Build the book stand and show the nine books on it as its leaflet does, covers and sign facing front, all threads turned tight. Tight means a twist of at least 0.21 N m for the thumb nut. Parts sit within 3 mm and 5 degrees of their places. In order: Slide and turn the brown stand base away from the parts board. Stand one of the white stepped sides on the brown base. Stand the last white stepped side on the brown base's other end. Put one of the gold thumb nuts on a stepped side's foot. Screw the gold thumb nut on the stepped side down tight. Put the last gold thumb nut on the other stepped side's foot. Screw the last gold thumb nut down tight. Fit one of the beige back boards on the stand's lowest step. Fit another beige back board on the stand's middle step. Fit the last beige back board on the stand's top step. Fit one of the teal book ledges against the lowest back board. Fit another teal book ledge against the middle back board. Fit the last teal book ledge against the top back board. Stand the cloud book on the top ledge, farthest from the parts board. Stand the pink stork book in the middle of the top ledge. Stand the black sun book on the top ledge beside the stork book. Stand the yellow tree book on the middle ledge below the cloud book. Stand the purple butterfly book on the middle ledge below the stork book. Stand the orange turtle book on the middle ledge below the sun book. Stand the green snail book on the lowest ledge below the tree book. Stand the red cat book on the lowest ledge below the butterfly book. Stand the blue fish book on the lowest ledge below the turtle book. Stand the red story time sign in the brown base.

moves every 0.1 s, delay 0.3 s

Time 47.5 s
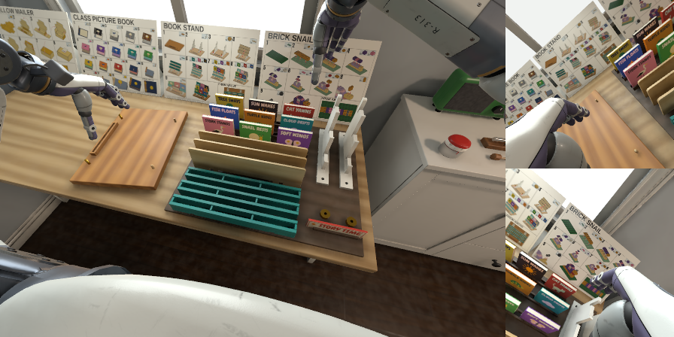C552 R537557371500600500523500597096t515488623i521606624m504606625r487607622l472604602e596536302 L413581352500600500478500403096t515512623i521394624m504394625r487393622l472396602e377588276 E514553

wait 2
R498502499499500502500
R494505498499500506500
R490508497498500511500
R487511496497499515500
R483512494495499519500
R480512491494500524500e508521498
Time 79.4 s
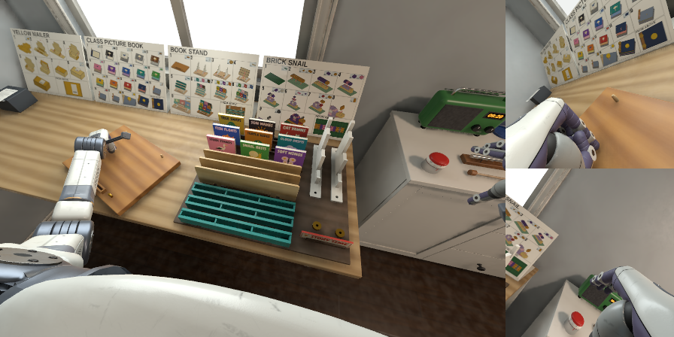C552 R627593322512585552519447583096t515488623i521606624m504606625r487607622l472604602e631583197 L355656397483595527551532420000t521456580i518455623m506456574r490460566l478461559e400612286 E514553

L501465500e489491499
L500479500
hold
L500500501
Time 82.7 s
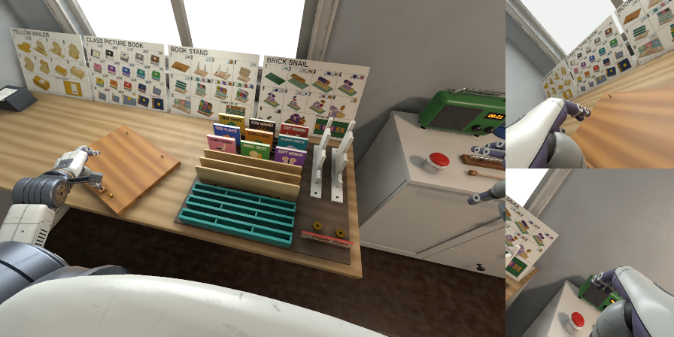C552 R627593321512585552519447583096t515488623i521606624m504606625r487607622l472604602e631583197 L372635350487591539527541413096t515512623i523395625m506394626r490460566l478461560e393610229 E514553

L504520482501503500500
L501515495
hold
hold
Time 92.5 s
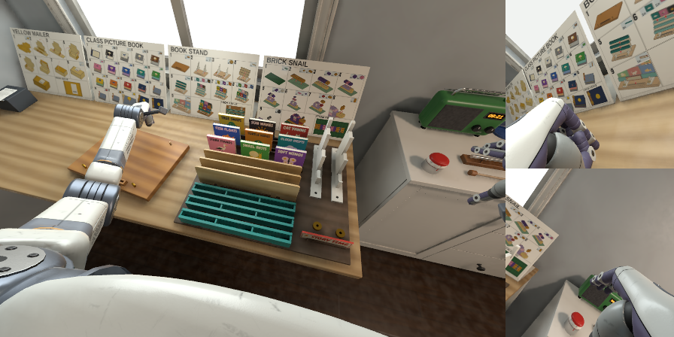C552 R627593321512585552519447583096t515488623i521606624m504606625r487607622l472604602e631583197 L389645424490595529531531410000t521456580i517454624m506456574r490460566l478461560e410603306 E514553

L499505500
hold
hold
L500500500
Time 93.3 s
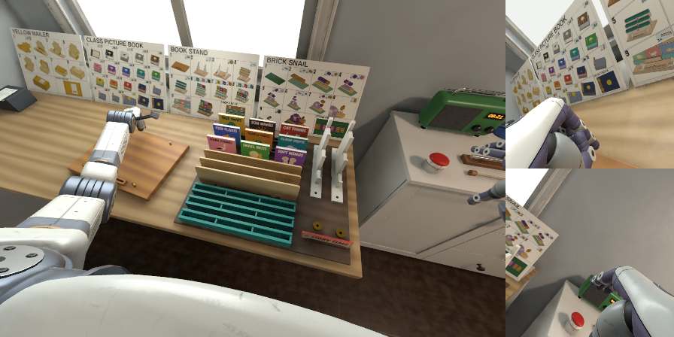C552 R627593321512585552519447583096t515488623i521606624m504606625r487607622l472604602e631583197 L380650423488595529535531412000t521456580i517454624m506456574r490460566l478461560e410602307 E514553

L495515490500499500500
L492509485500497500500
L485509480499496500500i500499500
L479509478498496499500
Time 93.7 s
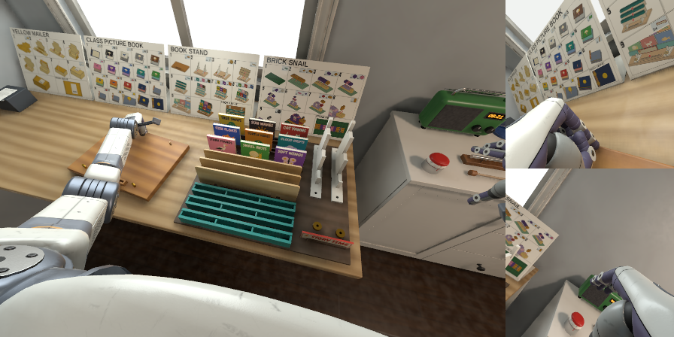C552 R627593321512585552519447583096t515488623i521606624m504606625r487607622l472604602e631583197 L380656422488595529535532412000t521456580i517453624m506456574r490460566l478461560e411602307 E514553

L477509478498496499500i500499500
L480509481498496500500
L488507490
L495504502
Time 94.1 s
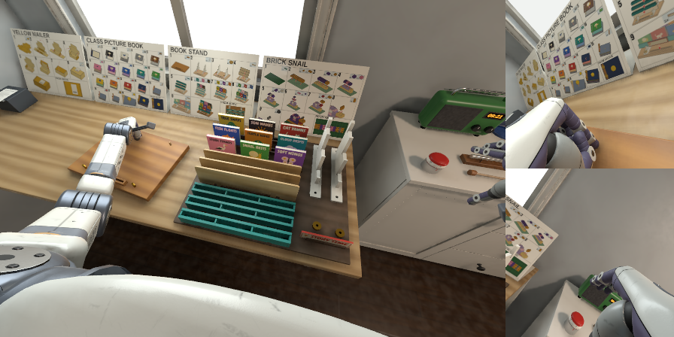C552 R627593322512585552519447583096t515488623i521606624m504606625r487607622l472604602e631583197 L374656415487595530540532414000t521456580i517452624m506456574r490460566l478461560e407606301 E514553

L500492509498501500500
L501475508i499497501
L500461505
L500460501i500498501
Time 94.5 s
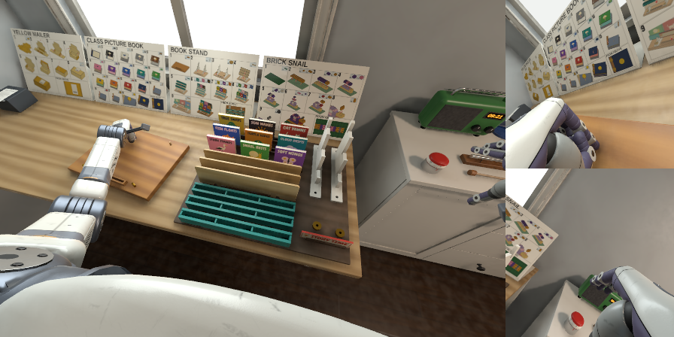C552 R627593322512585552519447583096t515488623i521606624m504606625r487607622l472604602e631583197 L371656413486595529542532415000t521456580i518454624m506456574r490460566l478461560e405607298 E514553

L501472500
L500486501
hold
hold
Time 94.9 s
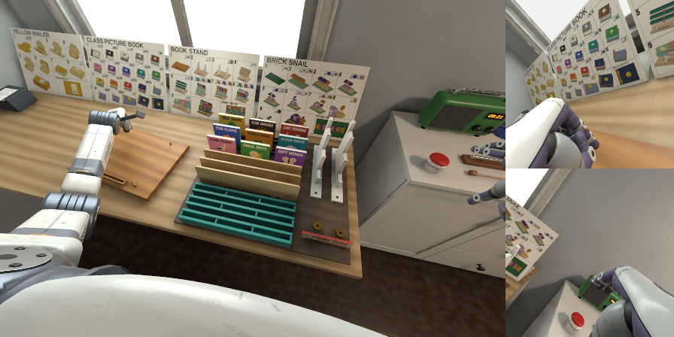C552 R627593321512585552519447583096t515488623i521606624m504606625r487607622l472604602e631583197 L371642414486595528541531414000t521456580i517452625m506456574r490460566l478461560e402604299 E514553

hold
L506495505500501500500
L513494511500502500500
L521505519500504500500
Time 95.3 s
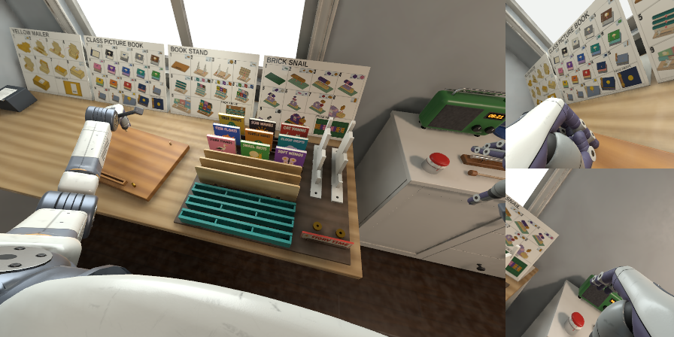C552 R627593321512585552519447583096t515488623i521606624m504606625r487607622l472604602e631583196 L371641414487595528541531414000t521456580i518452625m506456574r490460566l478461560e402603298 E514553

L524521522500505500500
L518527517
L510525510500502500500
L503515503
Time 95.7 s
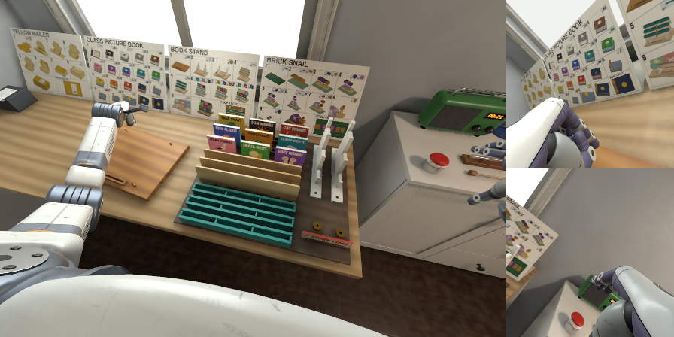C552 R627593321512585552519447583096t515488623i521606624m504606625r487607622l472604602e631583197 L377641420488595528538531413000t521456580i518452625m506456574r490460566l478461560e404602302 E514553

hold
hold
hold
L499510499
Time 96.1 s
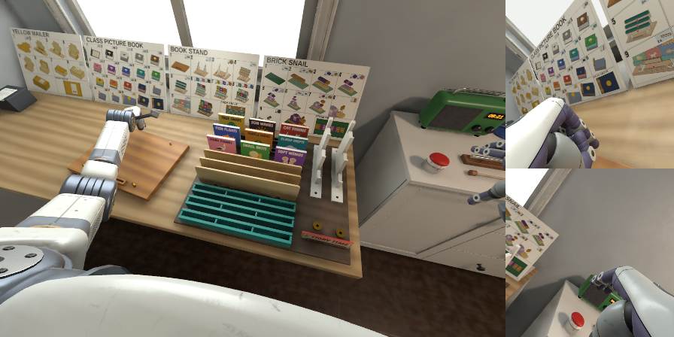C552 R627593321512585552519447583096t515488623i521606624m504606625r487607622l472604602e631583197 L381649423489595528535531412000t521456580i518452625m506456574r490460566l478461560e410601307 E514553

L498519498
L498523495
L497518492500499500500
L493511487500498500500
L489508482500497500500
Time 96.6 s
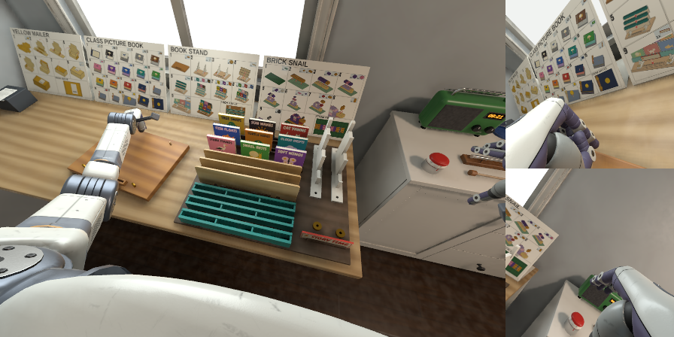C552 R627593321512585552519447583096t515488623i521606624m504606625r487607622l472604602e631583197 L380653423489595528535531412000t521456580i518452625m506456574r490460566l478461560e411602308 E514553

L482508478499496500500i500503499
L478508478499496500500i500505498
L478508480498496500500
L483508485498497500500i500504499
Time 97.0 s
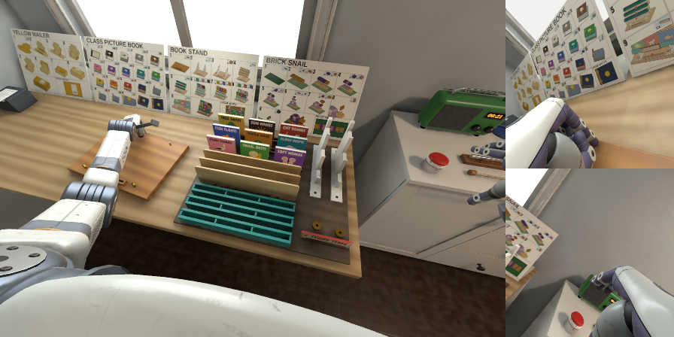C552 R627593322512585552519447583096t515488623i521606624m504606625r487607622l472604602e631583197 L378656419488595530537532413000t521456580i517449626m506456574r490460566l478461560e409605304 E514553

L491505496i501507498
L497500506
L501484509498500500500i500504499e495491507
L502467506499501500500
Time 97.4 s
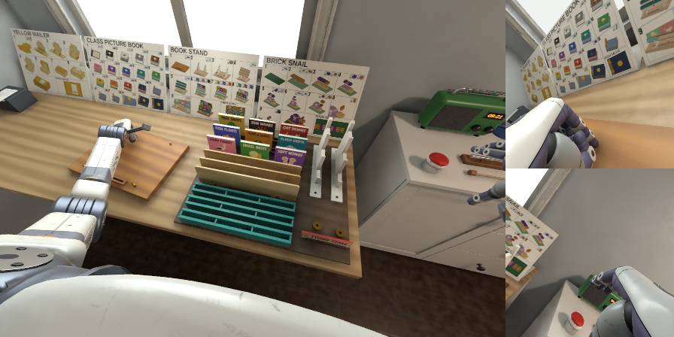C552 R627593322512585552519447583096t515488623i521606624m504606625r487607622l472604602e631583197 L371656412487595530541533415000t521456580i517450625m506456574r490460566l478461560e405607298 E514553

L500457503i500499500
L501465500
L501479501
L500493501
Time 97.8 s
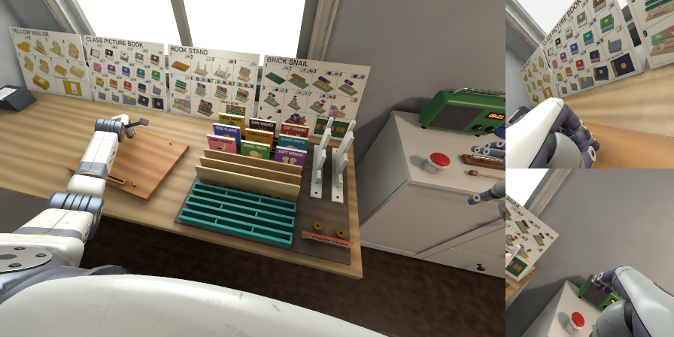C552 R627593321512585551519447583096t515488623i521606624m504606625r487607622l472604602e632583196 L371650414487595528541531414000t521456580i518455623m506456574r490460566l478461560e403604298 E514553

Lt500499500
hold
hold
L506495505500501500500
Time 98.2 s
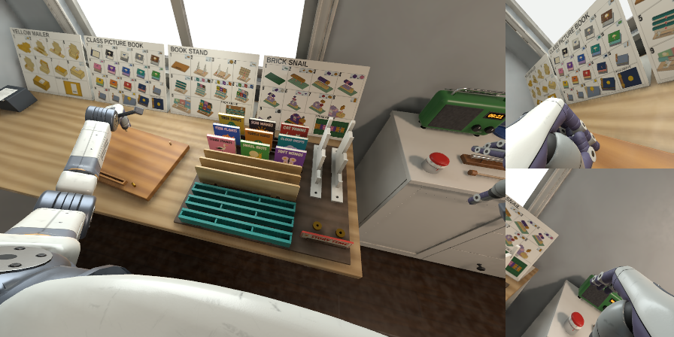C552 R627593321512585552519447583096t515488623i521606624m504606625r487607622l472604602e631583197 L371640414487595528541531414000t521457580i518456623m506456574r490460566l478461560e401603298 E514553

L513494512500502500500
L521506519500504500500
L524521521500505501500
L519528516
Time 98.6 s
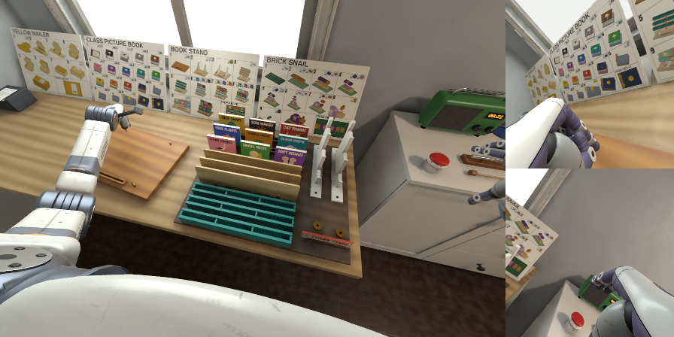C552 R627592321512585552519447583096t515488623i521606624m504606625r487607622l472604602e631583197 L372640415487595528541531414000t521457580i518456623m506456574r490460566l478461560e401602299 E514553

L510524509500502500500
L503515502
L501506500
hold
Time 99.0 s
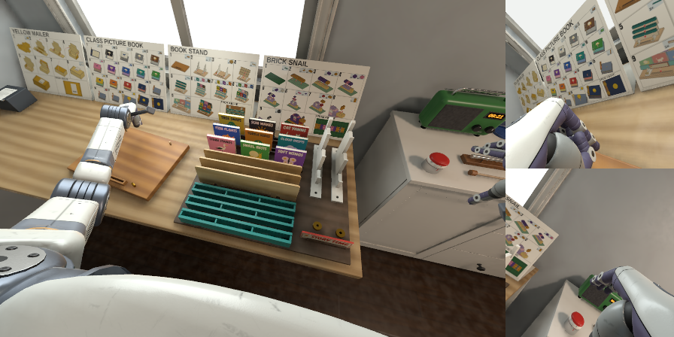C552 R627593321512585552519447583096t515488623i521606624m504606625r487607622l472604602e631583196 L380645422488595529536531412000t521457580i518456623m506456574r490460566l478461560e408601306 E514553

hold
hold
L499510499
L499519498
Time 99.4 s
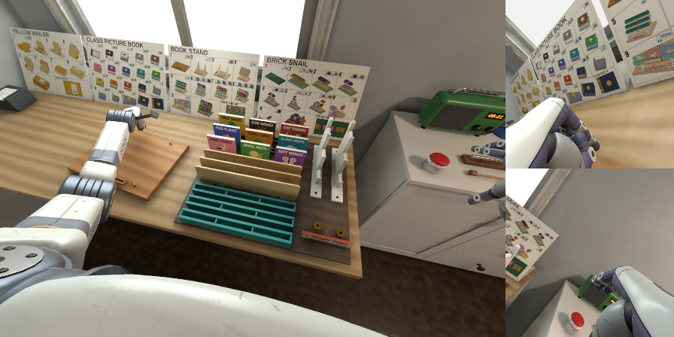C552 R627593321512585552519447583096t515488623i521606624m504606625r487607622l472604602e631583197 L381649423489595529535531412000t521457580i518456623m506456574r490460566l478461560e409601307 E514553

L498523496
L497518493500499500500
L494511488500498500500
L489508482499497500500
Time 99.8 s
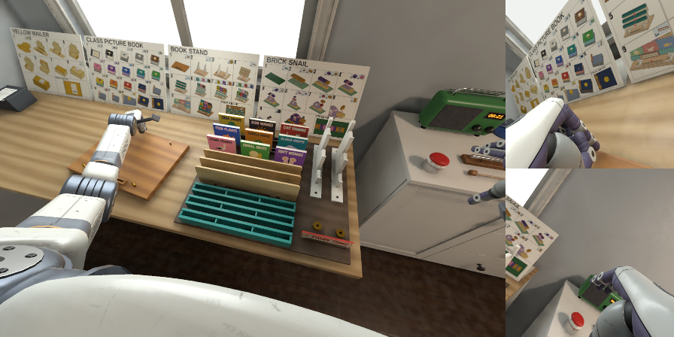C552 R627593321512585552519447583096t515488623i521606624m504606625r487607622l472604602e631583197 L380654423489595529535531412000t521457580i518456623m506456574r490460566l478461560e410602307 E514553

L482508478499496500500i500499500
L477508477499496500500
L478508480498496500500
L483508485498497500500
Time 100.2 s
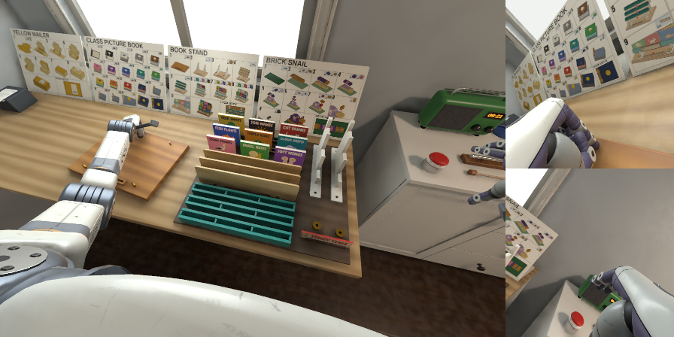C552 R627593322512585552519447583096t515488623i521606624m504606625r487607622l472604602e631583197 L377656418488595530538532413000t521456580i518454624m506456574r490460566l478461560e409604304 E514553

L491505496i499499500
L498499506498500500500
L501483509i499496501
L501467507i499494502
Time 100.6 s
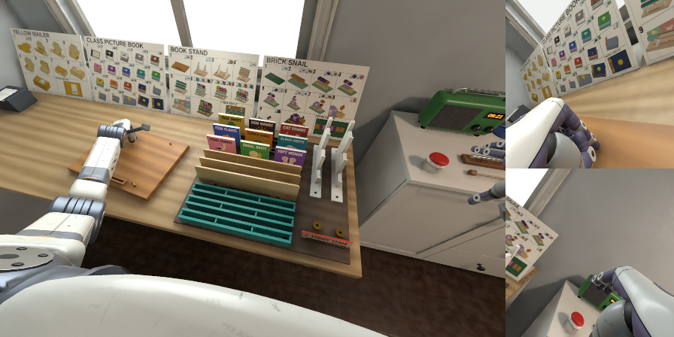C552 R627593322512585552519447583096t515488623i521606624m504606625r487607622l472604602e631583197 L371656412487595529541532415000t521456580i518454624m506456574r490460566l478461560e404607298 E514553

L500458503i500499501
L501464500i500498501
L500478500
hold
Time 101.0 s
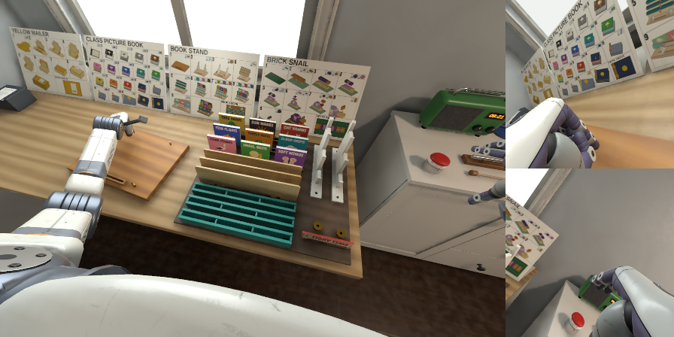C552 R627593321512585552519447583096t515488623i521606624m504606625r487607622l472604602e632583196 L371648414487595528541531414000t521456580i517453624m506456574r490460566l478461560e404604298 E514553

L500501501
hold
hold
L506495505500502501500
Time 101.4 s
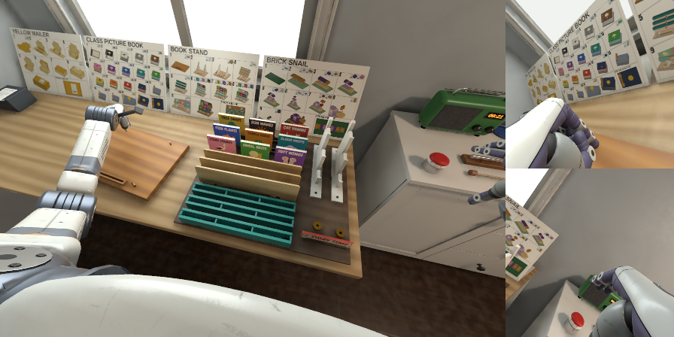C552 R627593321512585552519447583096t515488623i521606624m504606625r487607622l472604602e631583197 L371640414487595528541531414000t521456580i517452625m506456574r490460566l478461560e401603298 E514553

L513494512500503500500
L520505519500504500500
L524520522500505500500
L519528517
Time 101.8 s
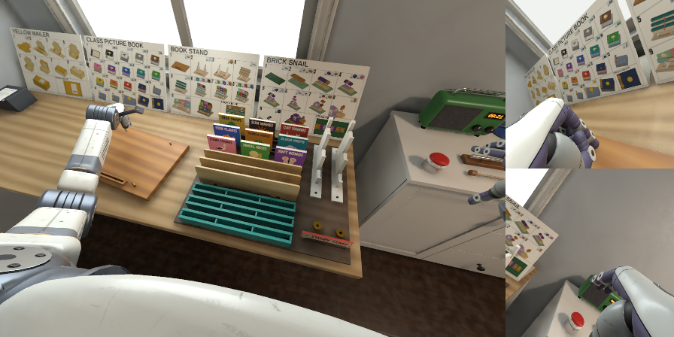C552 R627592321512585552519447583096t515488623i521606624m504606625r487607622l472604602e632583197 L373639416487595528540531414000t521456580i517452625m506456574r490460566l478461560e401603299 E514553

L510525509501502500500
L502515502
L501506500
hold
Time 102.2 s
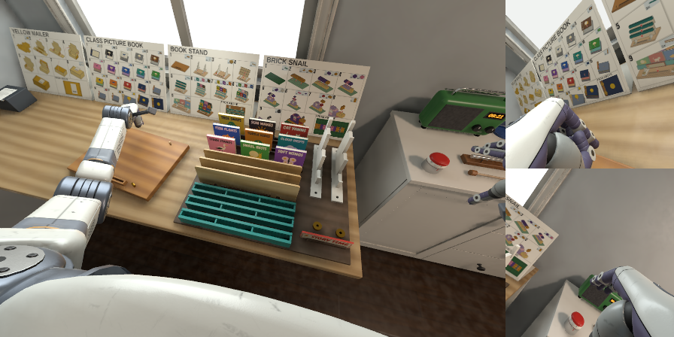C552 R627593321512585552519447583096t515488623i521606624m504606625r487607622l472604602e631583196 L380646423488595528535531412000t521456580i517452625m506456574r490460566l478461560e408601306 E514553

hold
hold
L499510499
L498519498
L498523495499499500500
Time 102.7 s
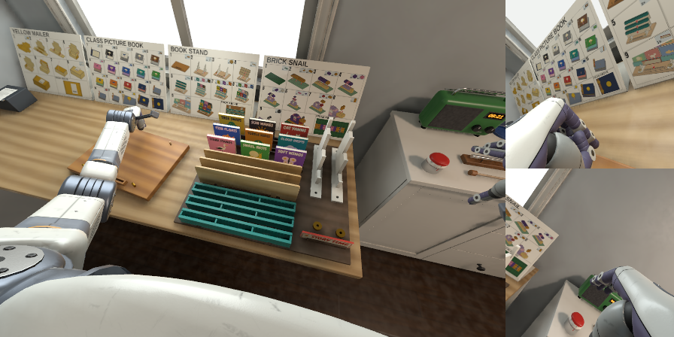C552 R627593321512585552519447583096t515488623i521606624m504606625r487607622l472604602e631583197 L381649423489595529535531412000t521456580i517452625m506456574r490460566l478461560e410601307 E514553

L497519492
L494512487500498500500
L489508482499498500500i500501500
L481508478498496500500
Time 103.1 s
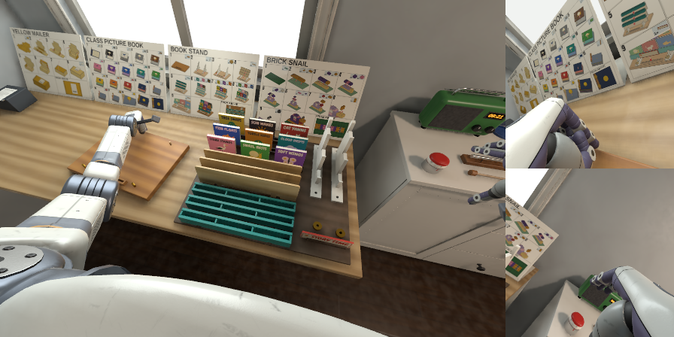C552 R627593321512585552519447583096t515488623i521606624m504606625r487607622l472604602e631583197 L380655422488595529535531412000t521456580i517452625m506456574r490460566l478461560e411602308 E514553

L477508478498496500500i500505499
L478508479498495500500
L483508484i500504499
L491506496
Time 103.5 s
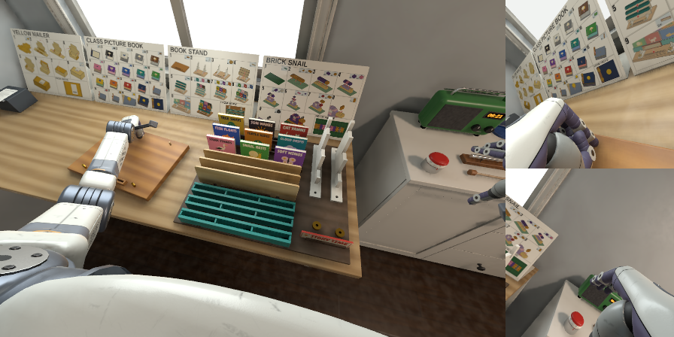C552 R627593322512585552519447583096t515488623i521606624m504606625r487607622l472604602e631583197 L377656417488595530538532413000t521456580i517450625m506456574r490460566l478461560e408605302 E514553

L497500507498500500500
L501484510i500503499
L502467507
L500458502i500499500
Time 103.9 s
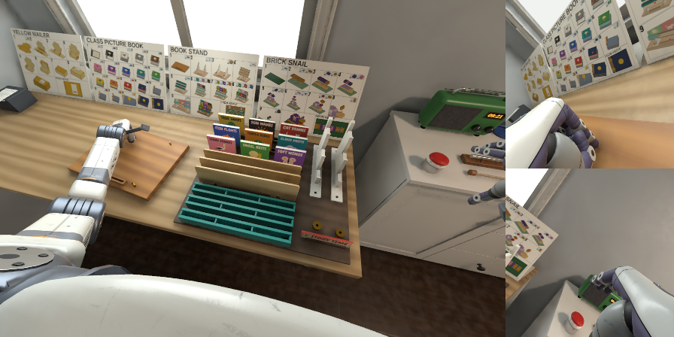C552 R627593322512585552519447583096t515488623i521606624m504606625r487607622l472604602e631583197 L370656412486595529541532415000t521456580i517452625m506456574r490460566l478461560e404607298 E514553

L501465500500501500500i500498501
L500480500
L500492501
hold
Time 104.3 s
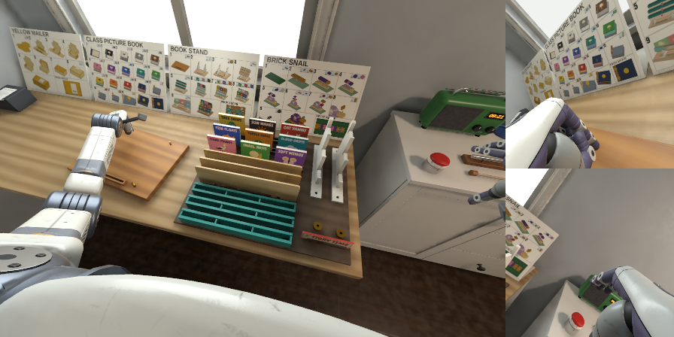C552 R627593321512585552519447583096t515488623i521606624m504606625r487607622l472604602e631583196 L371645414487595528541531414000t521456580i518454624m506456574r490460566l478461560e403604299 E514553

hold
hold
Lt500500502i499496501
Lt499501515i499487503m500499511
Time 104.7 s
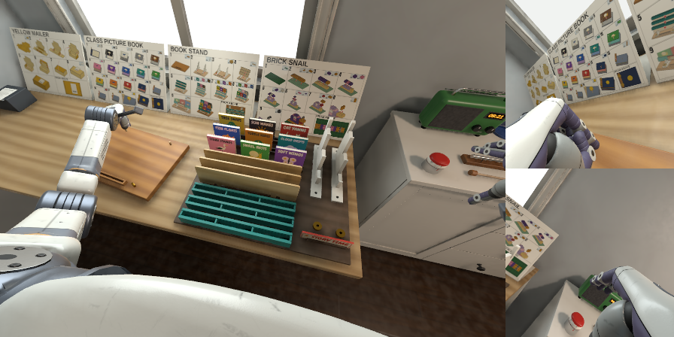C552 R627593321512585552519447583096t515488623i521606624m504606625r487607622l472604602e631583196 L371640414487595528540531414000t521456580i518453624m506456574r490460566l478461560e401603298 E514553

Lt497517537i501462505m499491532
Lt494545540i503454502m499462546
Lt496551525i505457497m501441536l501500500
Lt498537506i506475495m501457517
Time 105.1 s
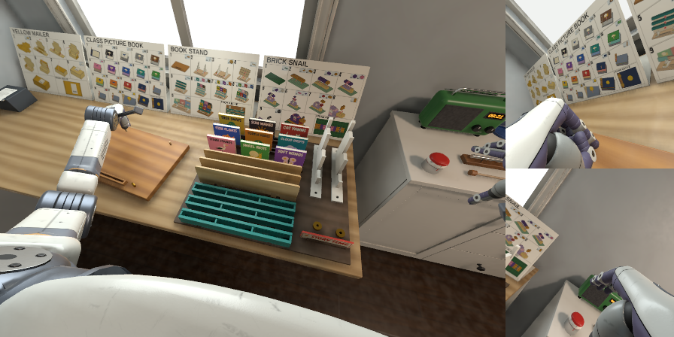C552 R627593321512585552519447583096t515488623i521606624m504606625r487607622l472604602e631583197 L371640414487595528540531414000t521456585i517450625m506457577r490460566l478461560e401603298 E514553

Lt500517498m501476501
Lm500490499
hold
Li500497499
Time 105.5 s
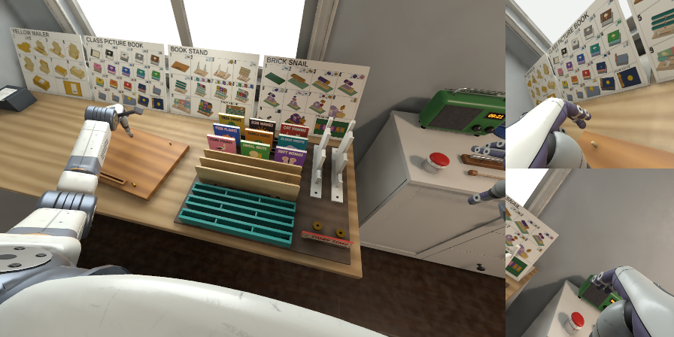C552 R627593321512585552519447583096t515488623i521606624m504606625r487607622l472604602e631583197 L371640414487595528540531414090t515506625i522398626m506404626r490460566l478461560e401603298 E514553

L500499500t500489501i500510500m500512500
L500498500i500511500
L499496500t500486501i500511500m500512500
L499496500t500488500i500510500m500512500
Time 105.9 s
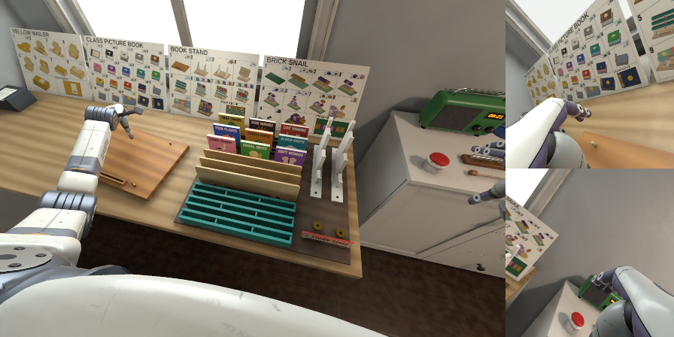C552 R627593321512585552519447583096t515488623i521606624m504606625r487607622l472604602e631583197 L371640414487595528540531414096t515512623i524397625m506394625r490460566l478461560e401603298 E514553

L499496500t500488500i500512500m500512500e496497499
L500496499t500488500i500511500m500512500
L499496499t500489500i500511500m500512500
L500496499t500490500i500512500m500512500
